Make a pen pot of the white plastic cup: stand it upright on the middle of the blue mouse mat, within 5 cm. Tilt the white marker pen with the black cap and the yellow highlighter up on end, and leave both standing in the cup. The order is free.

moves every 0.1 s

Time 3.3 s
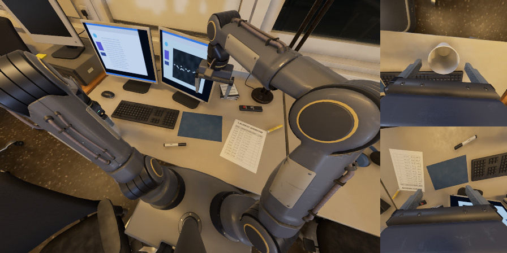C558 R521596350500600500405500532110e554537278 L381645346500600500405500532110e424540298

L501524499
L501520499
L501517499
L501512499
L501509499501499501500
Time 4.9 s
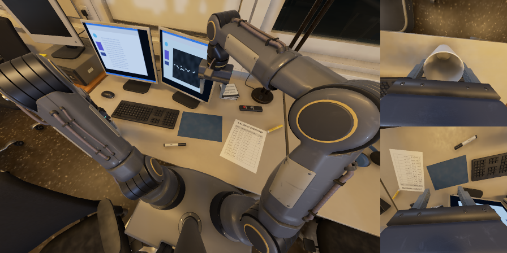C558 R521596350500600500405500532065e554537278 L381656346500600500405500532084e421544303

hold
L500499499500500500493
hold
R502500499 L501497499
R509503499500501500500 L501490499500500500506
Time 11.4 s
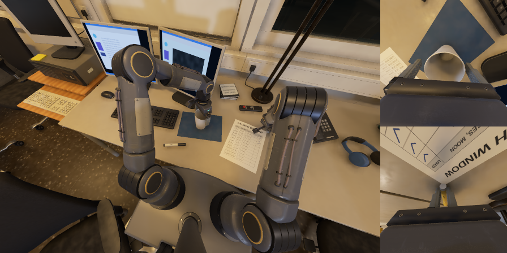C558 R626677352546587519461500592015e568563305 L516655362503600493456508590110e461552329

R495492500500500501500 L499490499
R490484500501501502500 L499480500
R483474501501504504500 L500467500
R476466502502506507500 L499457499
R468462502502508510500 L496450496
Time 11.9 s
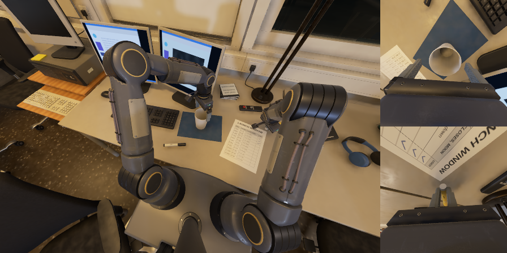C558 R619667352542589519466496594015e568554298 L516642362503600493456507590110e458547324

R462462501502510512500 L492450492
R458463500502511513500 L483459479
R454465500503511513500 L473469466
R451469498503511513500e499483476 L466480457
R448472498503512514500 L465487455
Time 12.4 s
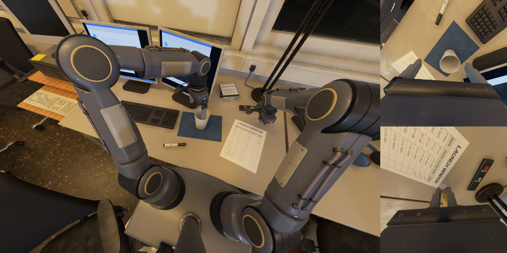C558 R597648353525595517486486598015e568542284 L506623350504600494456507590110e446537308

R448474498503512515500 L465491455
R449477499503512515500 L465493455
R449477500503512515500 L464493455
R449478501503512515500 L466493456
R452478503503512515500 L470494461
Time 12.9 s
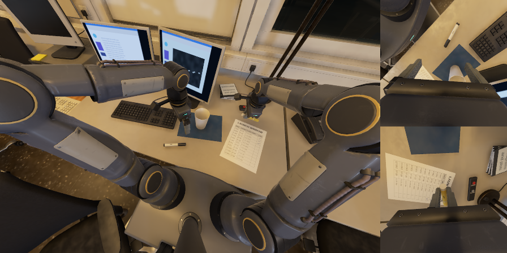C558 R570636353502598519513481597015e566537275 L488619327504600494456507590110e431532281

R455479505503512514500 L475495468
R457479508504512514500 L482497477
R458479509504512514500 L488498483
R460479511503512515500 L493498491
R461480512503512515500
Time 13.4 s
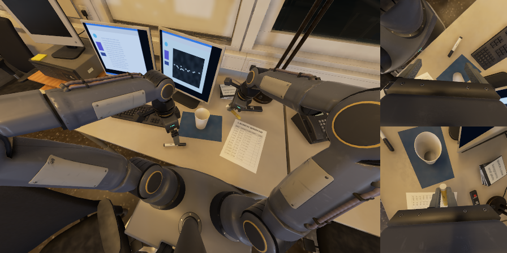C558 R547625358482595527539482590015e564535272 L479617316504600493456507590110e426534266

R461481513504512515500 L500500499
R463481513504512514500
R464482512504511514500
R464482512504512515500 L500499499
R466485510503512514500
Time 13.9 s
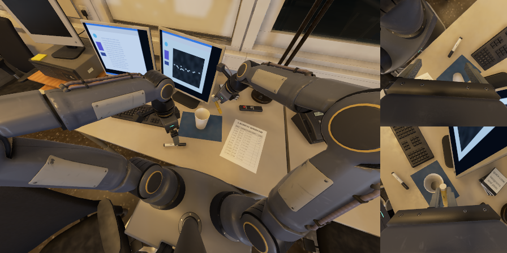C558 R527616365465586538562490578015e561534271 L479617316503600493456508590110e426534266

R466488507503511514500
R469495504503509512500
R474501502503508510500
R484508501502506506500
R493512499501503503500
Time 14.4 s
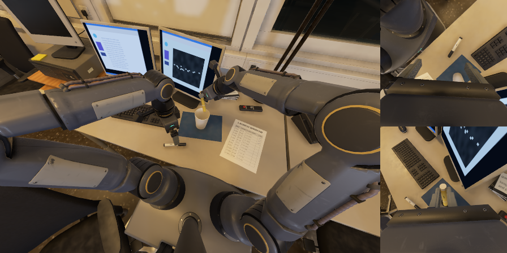C558 R513614367457576548574500567015e558534272 L479617316503600493456508590110e426534266

R499509498
hold
R500499499
hold
R500500499
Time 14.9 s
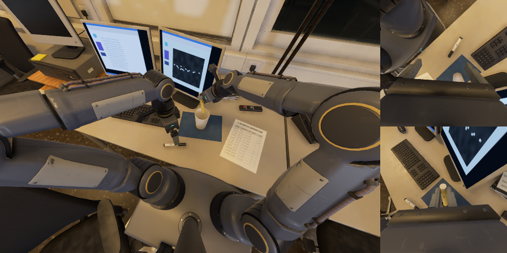C558 R512617368456576549575501566015e559535273 L479617316503600493456508590110e426534266

R501508499
R501518498
R501529498501500500500
R502537498
R502540497501500500500
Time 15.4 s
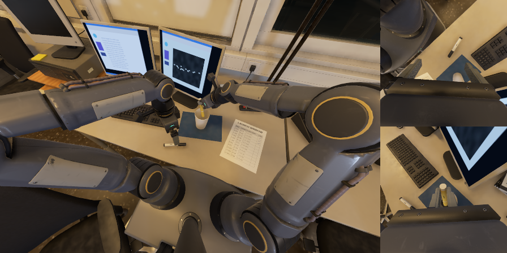C558 R512628367456575549575500566015e561538279 L479617316503600493456508590110e426534266

R502538497501500500500
R501535498
R501530499
R501525498
R501521498
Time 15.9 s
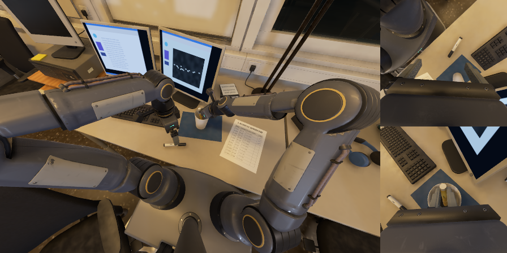C558 R513645367456575550575500566015e567547290 L479617316503600493456508590110e426534266

R501516499
R501512499
R501505499
hold
R500500499
hold
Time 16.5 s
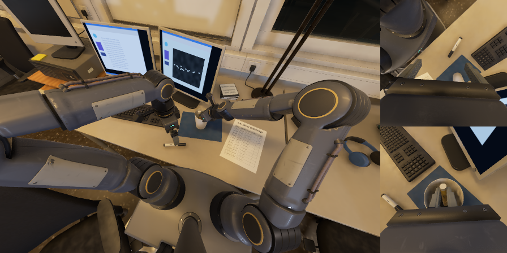C558 R513652367456575550575500566015e570550294 L479617316503600493456508590110e426534266

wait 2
R500499499500500500510 L500499499500500500460
L500499499500500500460
L500500499500500500460
hold
L501499499500500500460
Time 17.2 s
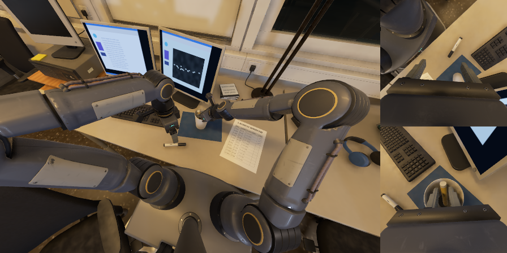C558 R513652367456575550575500566025e570550294 L479617316503600493456508590081e426534266

L501499499500500500460
L500499499500500500468
hold
hold
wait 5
R501495498 L501502499
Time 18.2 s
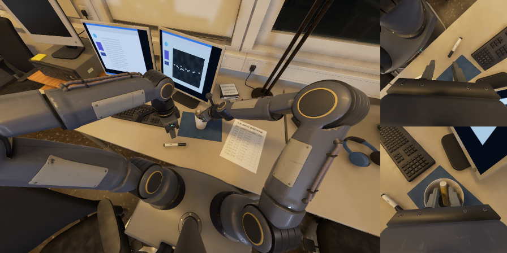C558 R513652367456575550575500566025e570550294 L479617316503600493456508590042e426534266

R502487497 L502505501500501501500
R504476495 L503507503500502503500
R506466493 L504508504500503503500
R508459491 L505510504500503503500
R512453490e496476462 L504511504500504504500
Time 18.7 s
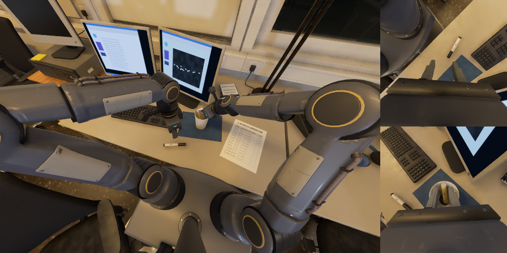C558 R516638364456575550575500566025e567541283 L480621318499600492459507591042e428533273

R522456489 L505512505500504505500
R535465488 L505513506500504505500
R545475487 L506514506500505505500
R549483487 L506515506500505505500
R550487487 L506517507500505506500
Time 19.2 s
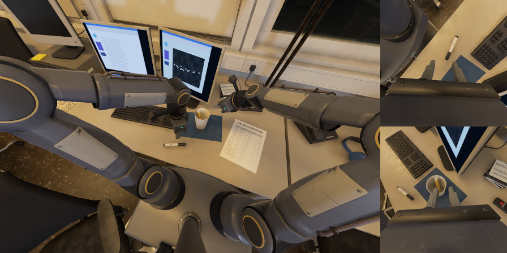C558 R534621358456575550575500566025e574534265 L483629321489599492466504594042e433532286

R550489488 L505519507500506506500
R545491490 L506520507500507507500
R538493491 L505522507500507507500
R531495493 L505524507499507507500
R522496495 L505525506499507508500
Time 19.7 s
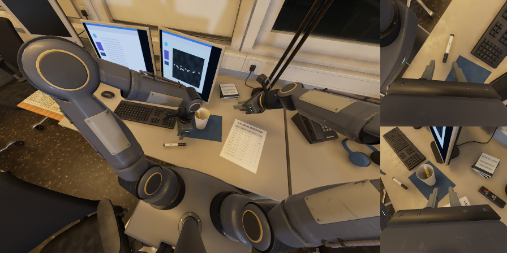C558 R555617354456575550575500566025e581534256 L485639325477597493477501597042e444535304

R513497496 L504527505500508509500
R505498498 L503528504500508509500
L502529503500508508500e529518532
L502529502500508508500
L501525500500506506500
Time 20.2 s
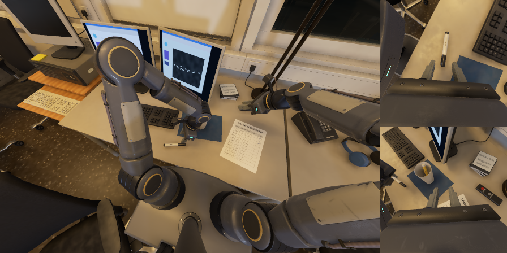C558 R560617352456575550575500566025e582534255 L488656328460591497492500600042e460544321

L500520499500504504500
L499512499
L499505499
hold
hold
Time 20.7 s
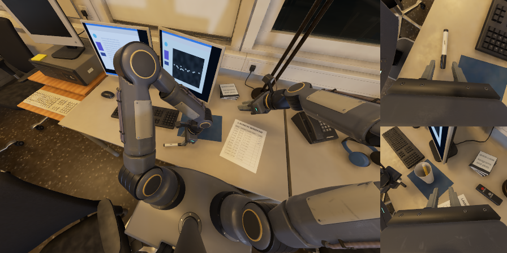C558 R560617352456575550575500566025e582534255 L488662328456590498496500600042e465547325

L500506500
L500514500
L500520500
L499523499
L499522499500500500500
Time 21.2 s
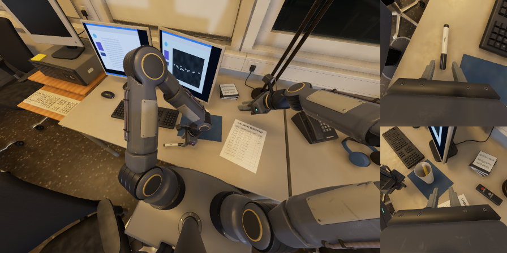C558 R560617352456575550575500566025e582534255 L487669328456590498496500600042e469552329

L500519499
L500514500
L500511500
hold
L500501499
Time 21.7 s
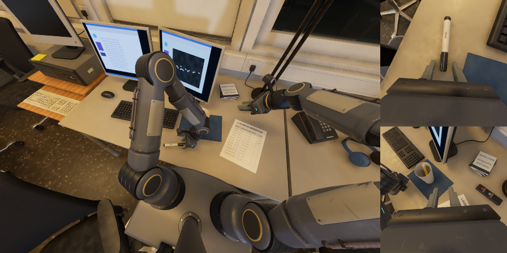C558 R560617352456575550575500566025e582534255 L487677328456590498496500600042e474557333

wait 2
L499499500500500500460
L499499499500500500460
L500500499500500500460
L500500499
L500500500500500500468
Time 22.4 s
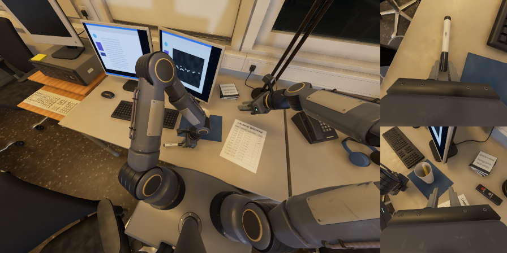C558 R560617352456575550575500566025e582534255 L488677328456590498496500600019e474557333

hold
L500498500
L501491500500500499500
L504482502501500497500
L507471504501500493500
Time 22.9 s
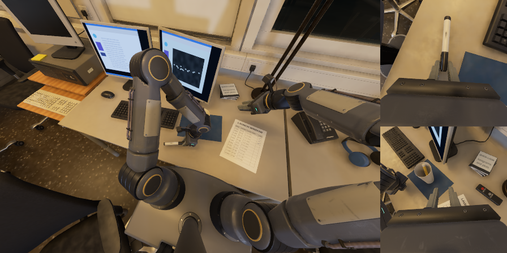C558 R560617352456575550575500566025e582534255 L489672329459591499496500600019e471554331

L509462506502499489500
L512456509502499485500
L515454511503499482500
L517455513503499481500
L519457514503499481500
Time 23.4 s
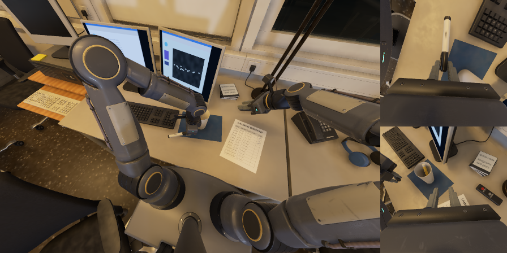C558 R560617353456575550575500566025e582534255 L497649335488599503493496600019e450540315

L519461515503499482500
L520464515503499481500
L520466516503499481500
L518469516503499481500
L518471517503499481500
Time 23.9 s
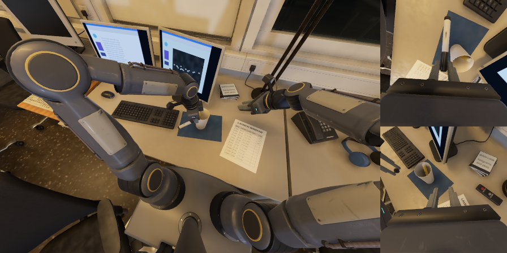C558 R560617353456575550575500566025e582534255 L507630343522597508490494599019e437536302

L518473516503499481500
L517474516504499481500
L516475515504499481500
L515476515503499481500
L515477516503500481500
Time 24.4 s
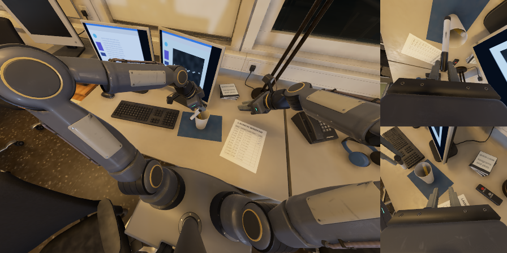C558 R560617353456575550575500566025e582534255 L516617352554583514486493599019e432535296

L514479515503500481500
L513481515503499481500
L513484515503499481500
L513487514503499482500e485513517
L512492513503499484500
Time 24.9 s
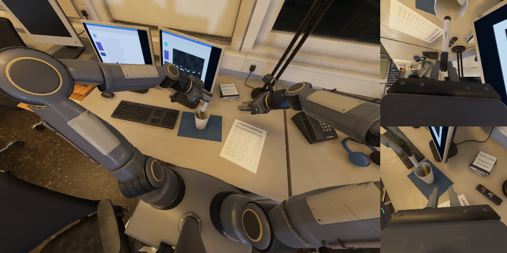C558 R560617353456575550575500566025e582534255 L523609360577561519482493598019e427539300

L509498511503499487500
L505506506502499491500
L502511502501500494500
L500508499
hold
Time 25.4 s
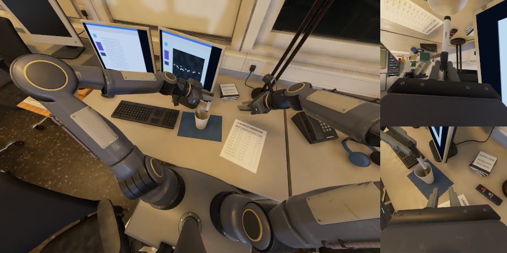C558 R560617352456575550575500566025e582534255 L525612363584550520481493598019e420547309

hold
hold
hold
hold
L500508500
L499519500
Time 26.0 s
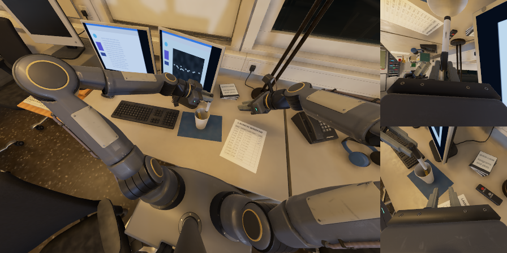C558 R560617353456575550575500566025e582534255 L525615363584551520481493598019e419548310

L498531500
L497538501500501500500
L496541501
L496539501
L496534501500500501500
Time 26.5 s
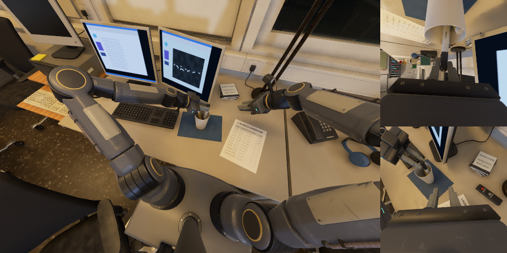C558 R560617352456575550575500566025e582534255 L523635364584550519482493598019e413563323

L497531501
L497525500
L498521500
L498516500
L499512500
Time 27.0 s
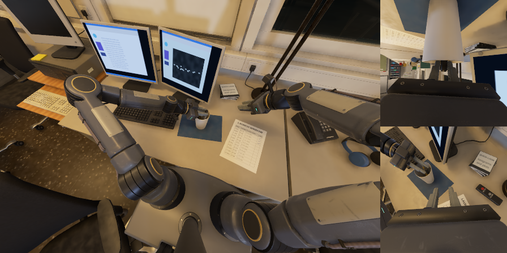C558 R560617352456575550575500566025e582534255 L522646365584551519482493598019e411575330

hold
L500502499
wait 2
L500499499500500500510
L500499499500500500507
hold
